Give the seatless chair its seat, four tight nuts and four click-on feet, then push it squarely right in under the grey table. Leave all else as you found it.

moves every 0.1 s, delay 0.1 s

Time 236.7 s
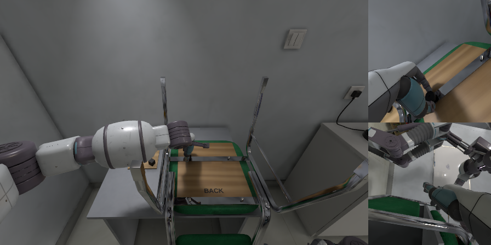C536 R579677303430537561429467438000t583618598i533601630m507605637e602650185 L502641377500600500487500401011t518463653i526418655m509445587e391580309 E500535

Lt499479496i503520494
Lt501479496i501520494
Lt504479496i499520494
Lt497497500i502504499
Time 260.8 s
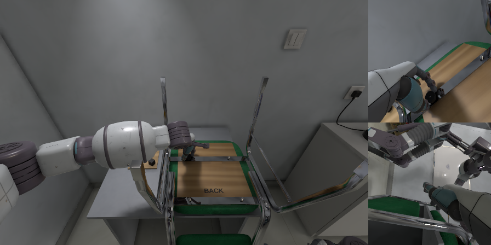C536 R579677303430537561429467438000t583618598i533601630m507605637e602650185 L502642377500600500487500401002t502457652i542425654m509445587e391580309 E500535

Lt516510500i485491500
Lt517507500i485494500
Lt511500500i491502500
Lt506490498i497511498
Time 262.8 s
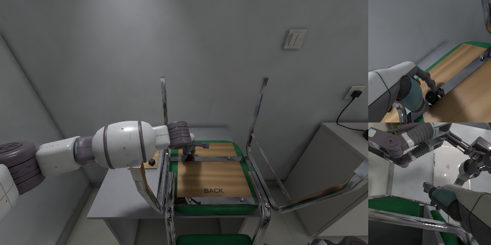C536 R579677303430537561429467438000t583618598i533601630m507605637e602650185 L502642377500600500487500401003t502458653i542424654m509445587e391580309 E500535

Lt517509500i484492500
Lt513503499i488498499
Lt507494498i494507498
Lt504485497i500515497
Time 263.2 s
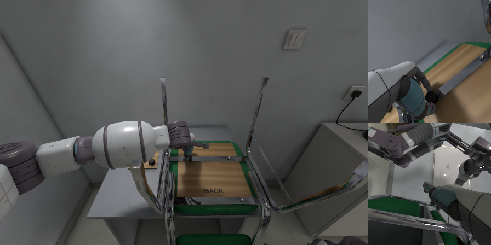C536 R579677303430537561429467438000t583618598i533601630m507605637e602650185 L502642377500600500487500401017t519467653i525415654m509445587e391580309 E500535

Lt503483496i502517496
Lt499484496i503517496
Lt498484496
Lt497483496i504517495
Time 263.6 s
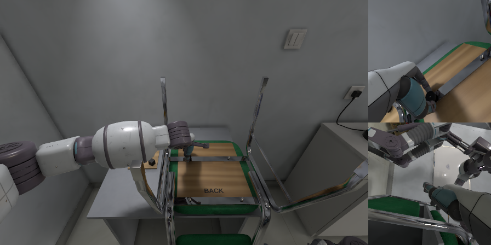C536 R579677303430537561429467438000t583618598i533601630m507605637e602650185 L502642377500600500487500401011t521463652i524418654m509445587e391580309 E500535

Lt497482496i505518495
Lt497481496i506519495
Lt498480496i505519495
L500501500t500480497i503520495
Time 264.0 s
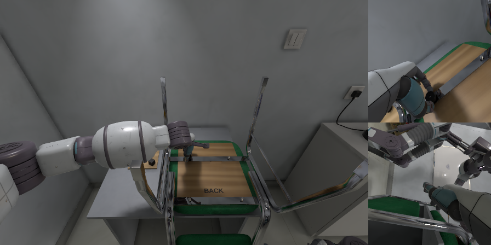C536 R579677303430537561429467438000t583618598i533601630m507605637e602650185 L502642377500600500487500401009t514462652i530420654m509445587e391580309 E500535

Lt502480497i500520495
Lt504480497
Lt496498500i502502500
Lt495501500i504499499
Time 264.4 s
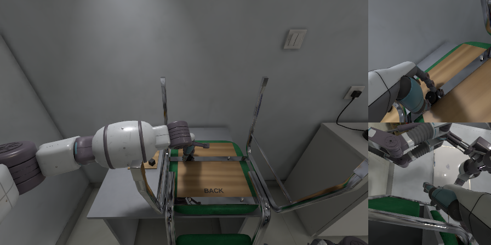C536 R579677303430537561429467438000t583618598i533601630m507605637e602650185 L502642377500600500487500401002t506457652i539425655m509445587e391580309 E500535

Lt497502500i503498499
Lt503506500i498495500
Lt512509500i490491500
Lt517509500i484492500
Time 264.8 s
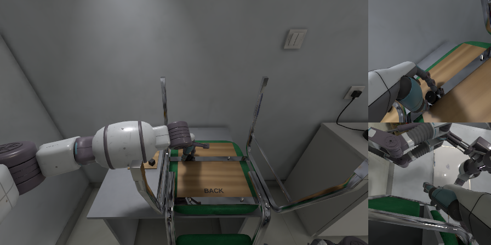C536 R579677303430537561429467438000t583618598i533601630m507605637e602650185 L502642377500600500487500401005t502459653i542423654m509445587e391580309 E500535

Lt515505500i485496500
Lt509498499i491503499
Lt505489498i498512498
Lt503483496i502518496
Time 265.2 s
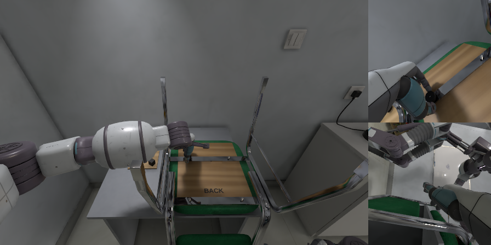C536 R579677303430537561429467438000t583618598i533601630m507605637e602650185 L502642377500600500487500401016t521466653i524416654m509445587e391580309 E500535

Lt499483496i503518496
Li503518495
Lt498483496i504518495
Lt497482496i505518495
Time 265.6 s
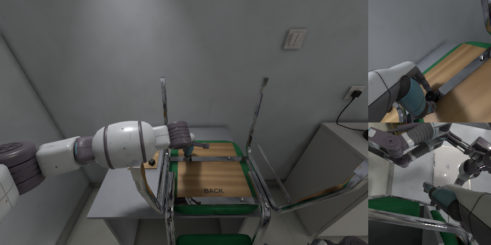C536 R579677303430537561429467438000t583618598i533601630m507605637e602650185 L502642377500600500487500401012t520464653i524418654m509445587e391580309 E500535

Lt496481496i505519495
Lt497480496i504520495
Lt499479496i503521494
Lt502479496i501520494
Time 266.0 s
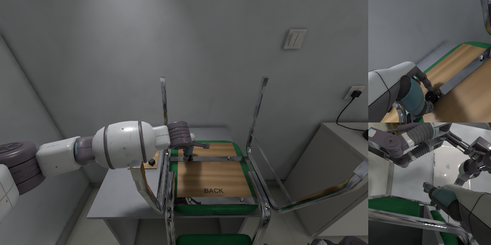C536 R579677303430537561429467438000t583618598i533601630m507605637e602650185 L503642377500600500487500401008t511461652i532420655m509445587e391580309 E500535

Lt505480497i499519495
Lt498498501i503503500
Lt497501501i504500500
Lt497503500i504498499
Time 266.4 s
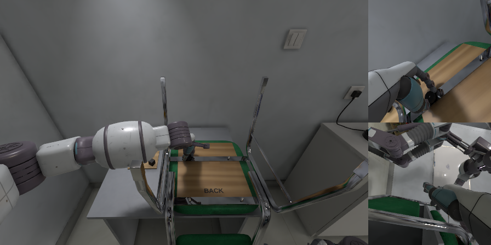C536 R579677303430537561429467438000t583618598i533601630m507605637e602650185 L503642377500600500487500401000t504455652i539426655m509445587e391580309 E500535

Lt500505499i500496499
Lt507508500i493492500
Lt515510500i486491500
Lt517508500i484493500
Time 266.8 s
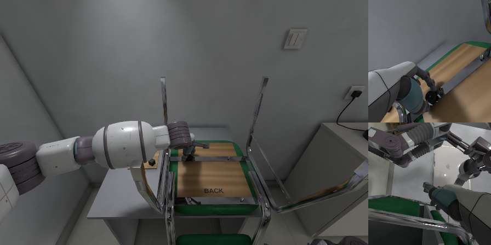C536 R579677303430537561429467438000t583618598i533601630m507605637e602650185 L502642377500600500487500401005t503459652i541423654m509445587e391580309 E500535

Lt512502499i489499499
Lt506492498i495508498
Lt503484497i500516497
Lt502483497i502517497
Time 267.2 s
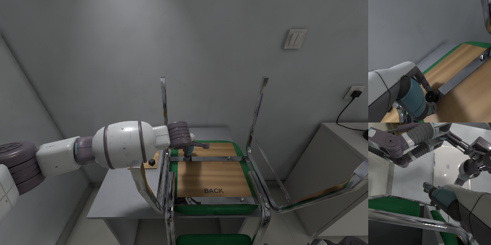C536 R579677303430537561429467438000t583618598i533601630m507605637e602650185 L502642377500600500487500401014t521465652i524417653m509445587e391580309 E500535

Lt498484496i503517496
Lt497484496i504517496
Lt497483496i505517495
Lt497482496i505518495
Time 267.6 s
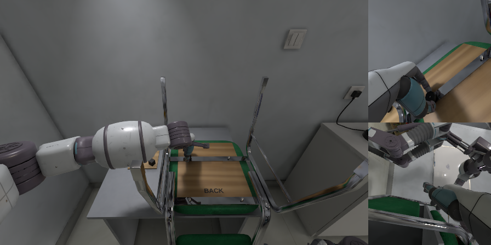C536 R579677303430537561429467438000t583618598i533601630m507605637e602650185 L502642377500600500487500401011t519463652i525419654m509445587e391580309 E500535

Lt498481496i504518495
Lt499480496i503519495
Lt501480497i502519495
Lt503480497i501519495
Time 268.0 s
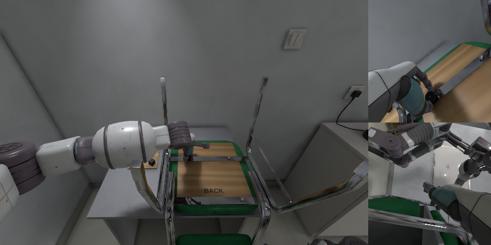C536 R579677303430537561429467438000t583618598i533601630m507605637e602650185 L503642377500600500487500401007t512460652i532421654m509445587e391580309 E500535

Lt505481497
Lt496499500i504501500
Lt495502500i504498500
Lt497504500i502496500
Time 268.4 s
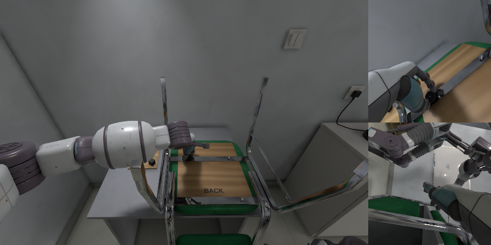C536 R579677303430537561429467438000t583618598i533601630m507605637e602650185 L502642377500600500487500401000t505455652i540426654m509445587e391580309 E500535

Lt504508500i496493500
Lt512510500i488491500
Lt518509500i484492500
Lt515504499i487497499
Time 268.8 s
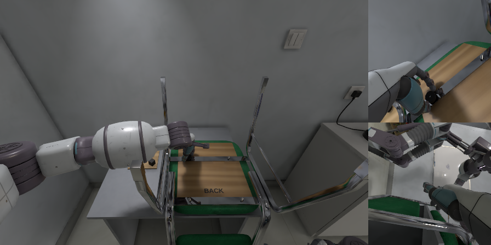C536 R579677303430537561429467438000t583618598i533601630m507605637e602650185 L502642377500600500487500401008t505461653i539420654m509445587e391580309 E500535

Lt509496499i493505499
Lt504487497i499514497
Lt502483496i501518496
Lt498484496i502517496
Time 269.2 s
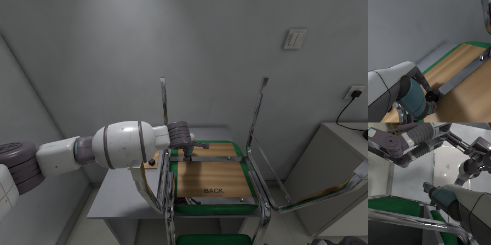C536 R579677303430537561429467438000t583618598i533601630m507605637e602650185 L502642377500600500487500401013t522464652i524418654m509445587e391580309 E500535

Li503517495
Lt497483496i505517495
Lt497482496i506518495
Lt496481496i505518495
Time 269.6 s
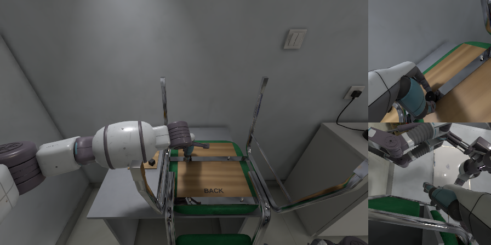C536 R579677303430537561429467438000t583618598i533601630m507605637e602650185 L502642377500600500487500401011t520463652i524419654m509445587e391580309 E500535

Lt497480496i504519495
Lt499479497i503520495
Lt501479497i501520495
Li499519495
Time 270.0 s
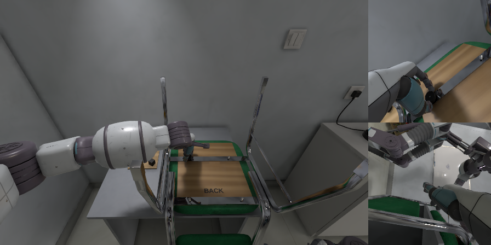C536 R579677303430537561429467438000t583618598i533601630m507605637e602650185 L502642377500600500487500401007t510460653i535422655m509445587e391580309 E500535

Lt497497499i503503499
Lt496500500i504500500
Lt496502500i503498500
Lt501505500i498495500
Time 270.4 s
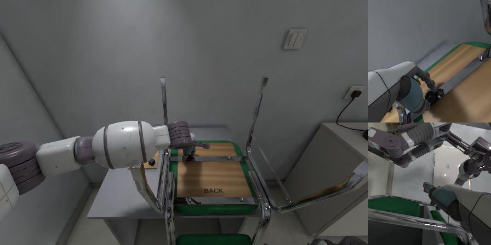C536 R579677303430537561429467438000t583618598i533601630m507605637e602650185 L503642377500600500487500401002t504457652i541425654m509445587e391580309 E500535

Lt509508500i491491500
L500500500t516509500i485491500
Lt517507500i485494500
Lt511500499i490501499
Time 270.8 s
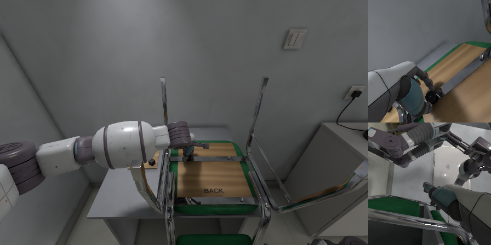C536 R579677303430537561429467438000t583618598i533601630m507605637e602650185 L502642377500600500487500401013t511464653i533417655m509445587e391580309 E500535

Lt505490498i496510498
Lt503483496i501517496
Lt499483496i503518496
Lt498483496
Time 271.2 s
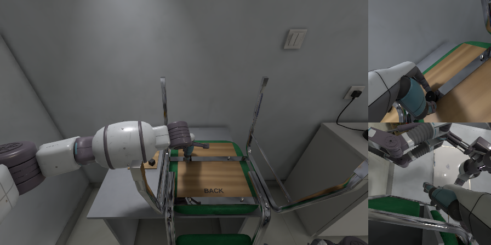C536 R579677303430537561429467438000t583618598i533601630m507605637e602650185 L502642377500600500487500401013t522464652i523417654m509445587e391580309 E500535

Lt497483496i504518495
Lt498482496i504518495
Lt499481496i505518495
Lt499480496i504519495
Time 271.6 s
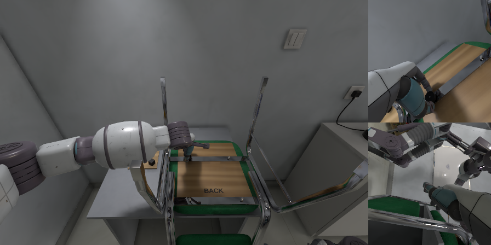C536 R579677303430537561429467438000t583618598i533601630m507605637e602650185 L502642377500600500487500401011t516463652i527419654m509445587e391580309 E500535

Lt500480496i503519494
Lt502480497i502519495
Lt504480497i500519495
Lt497497500i504504500
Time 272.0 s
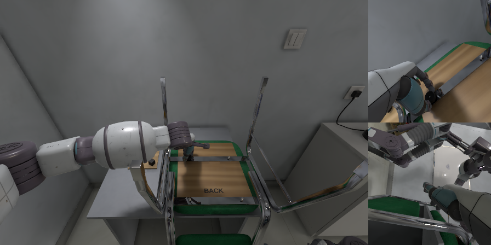C536 R579677303430537561429467438000t583618598i533601630m507605637e602650185 L503642377500600500487500401005t509459652i535422654m509445587e391580309 E500535

Lt496501500i504500500
Lt496502500i504498499
Lt499504500i501496499
Lt506508500i494493500
